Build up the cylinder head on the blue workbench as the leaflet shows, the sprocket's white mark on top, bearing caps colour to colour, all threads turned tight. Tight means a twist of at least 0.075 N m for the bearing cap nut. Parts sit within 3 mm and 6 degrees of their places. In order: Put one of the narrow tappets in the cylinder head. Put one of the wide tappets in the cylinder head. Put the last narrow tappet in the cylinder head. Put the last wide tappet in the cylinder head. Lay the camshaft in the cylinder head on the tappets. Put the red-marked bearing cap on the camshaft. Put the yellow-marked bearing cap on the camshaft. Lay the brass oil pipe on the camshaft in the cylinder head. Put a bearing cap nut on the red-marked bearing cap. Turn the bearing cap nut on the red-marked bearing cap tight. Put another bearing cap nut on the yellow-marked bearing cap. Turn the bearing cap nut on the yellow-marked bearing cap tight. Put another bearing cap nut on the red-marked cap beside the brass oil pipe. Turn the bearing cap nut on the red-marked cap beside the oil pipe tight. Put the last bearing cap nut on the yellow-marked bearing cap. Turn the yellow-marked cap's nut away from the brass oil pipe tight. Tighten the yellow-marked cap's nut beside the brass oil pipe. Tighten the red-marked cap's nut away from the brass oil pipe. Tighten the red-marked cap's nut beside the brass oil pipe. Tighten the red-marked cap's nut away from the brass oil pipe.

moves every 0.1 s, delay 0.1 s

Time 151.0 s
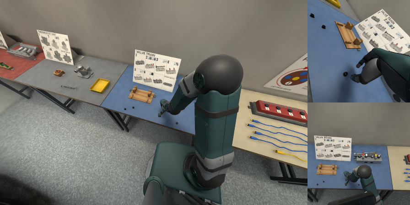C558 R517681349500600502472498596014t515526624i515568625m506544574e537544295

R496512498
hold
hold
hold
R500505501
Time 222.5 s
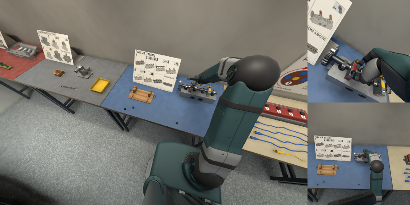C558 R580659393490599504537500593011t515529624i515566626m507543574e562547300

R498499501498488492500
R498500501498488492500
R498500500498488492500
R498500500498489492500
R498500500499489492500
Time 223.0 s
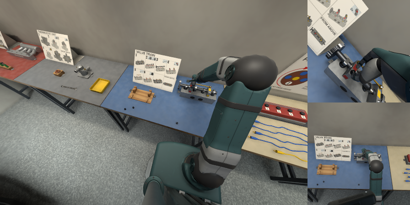C558 R579659393505600499516500599011t515529624i515565626m507543574e561547300

R498500500499488492500
R499500500500488492500
R499500500500489492500
R499500500500493495500
hold
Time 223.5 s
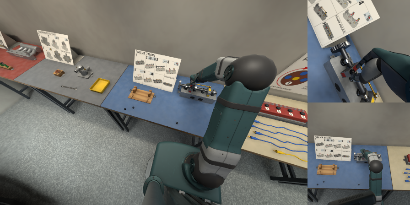C558 R579659393519598501495500600011t515529624i515565626m507543574e561547300

hold
R500505500
R500510499
R500509500
R500505500
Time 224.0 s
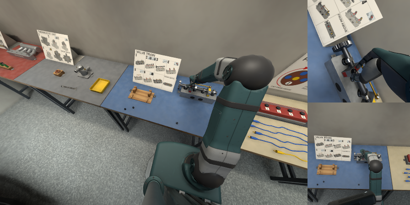C558 R579661393520598501495500600011t515529624i515565626m507543574e561548301

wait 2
R500500500
hold
Rt499505500i500494500
hold
Rt500505500i501493500
Rt500505500i501493500
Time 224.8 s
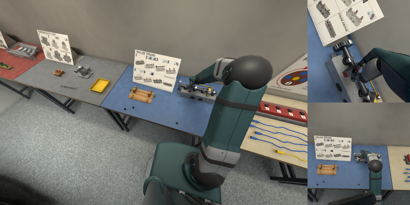C558 R579662393520598501495500600005t515532624i515561626m507543574e561549302

Rt500504500i500498499
Rt501503499i501494498
Rt501510496i502487495m500500498
Rt502517493i504480492m500500497
Rt502518493i504479492m500500497
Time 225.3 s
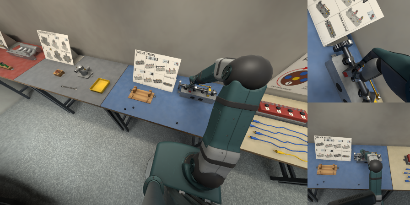C558 R579662393520598501495500600001t515535624i516558626m507543573e561549302

Rm500500497
Rm500500497
R499501500500500500500t501518493i497481491m500500497
Rt504518493i496485493m500500497
R502499500
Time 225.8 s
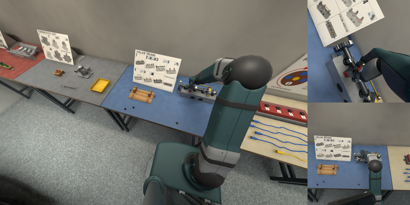C558 R578662393520598501495500600000t513536623i520553625m507543568e561549302

R505496500t506518493i501486493m500500497
R507492499t500513495i503485493m500500497
R507489499
R506490498m500501498
Ri502486494
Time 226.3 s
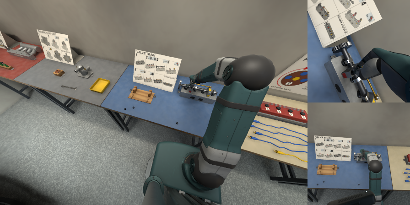C558 R579660393520598501495500600000t522546620i517551624m507544564e561548301

R500499501m500501499
R499500501t494494504i500500502m499499511
Ri500499501
Rt494496503i500498500
R500500500500501501500t497490501i499506500
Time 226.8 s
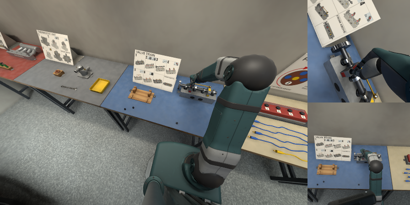C558 R579659393520598501495500600000t517540624i516553626m506543573e560547300

R500500500500505504500t498488500i498513500
R501500500500509507500t499490500i499512500
R502500500500510508500
R502500501500509507500
R502500500500506504500
